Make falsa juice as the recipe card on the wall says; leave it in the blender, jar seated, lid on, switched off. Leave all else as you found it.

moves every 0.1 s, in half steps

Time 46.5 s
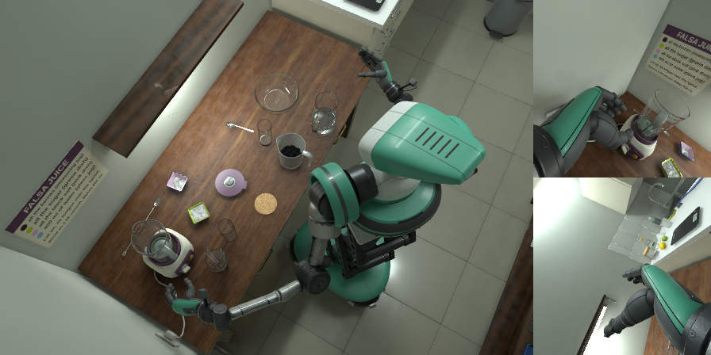C568 R582843504408465519520500598096t515488623i521606624m504606625r487607622l472604602e669880407 L412869301468556576592500539038t515480624i521427626m504426626r487426622l472424610e525865306

R621522498499544550500e514496423
R641538500496554546500e513492422
R656554493492564542500e515484426
R669568484487570534500e515480426
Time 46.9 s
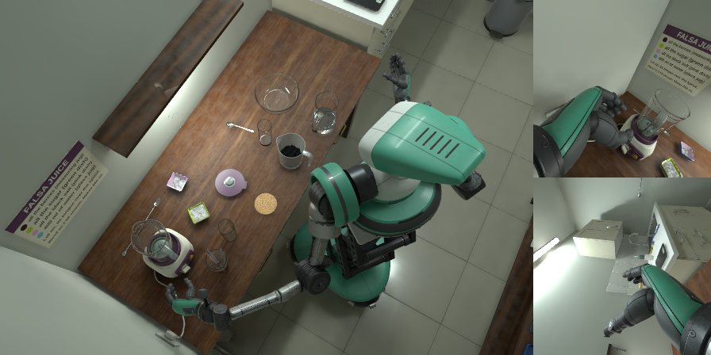C568 R609849504432443547550511586096t515488623i521606624m504606625r487607622l472604602e672878391 L412869301468556576592500539038t515480624i521427626m504426626r487426622l472424610e525865306

R675582469482576527500e514476427
R679590451477578519500e510474430
R676594431473582515500e508470433
R668594412470582508500e508468438
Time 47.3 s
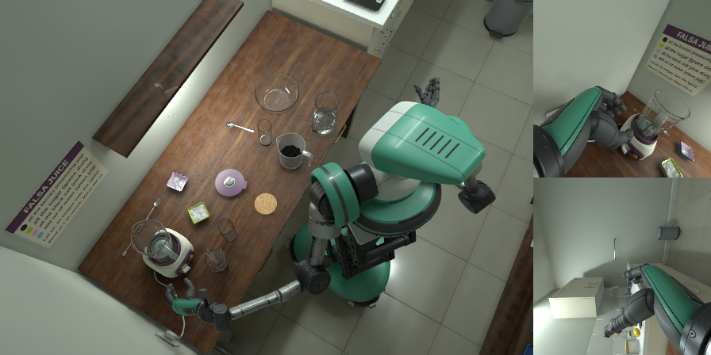C568 R651870494483448584586533538096t515488623i521606624m504606625r487607622l472604602e675872377 L412869301467556576592500539038t515480624i521427626m504426626r487426622l472424610e525865306

R658590395468580503500e507466444
R647582382466576499500e505466447
R631568373465572496500e505466452
R613556369465568493500e504466456
